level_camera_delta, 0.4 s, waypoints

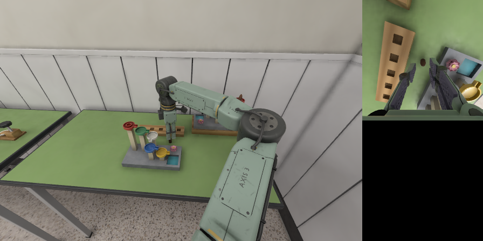R -55 469 530, 0 100 -1, 27 -1 -96, 32. Base. Camera 530, 0 59 81, 100 0 0

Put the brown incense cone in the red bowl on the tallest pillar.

R497536498
